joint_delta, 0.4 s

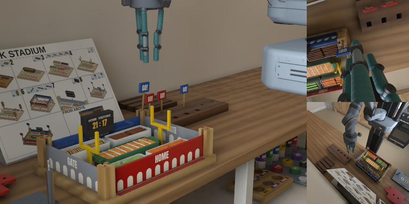R joints 17 -32 33 95 -17 60 -30, 588 56 236, 0 -1 -100, 50 -87 1, 30. Torso joints 911. Base. Camera -331 953 456, 68 -68 -27, -71 -71 0

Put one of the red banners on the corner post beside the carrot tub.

R541570559398484553362500
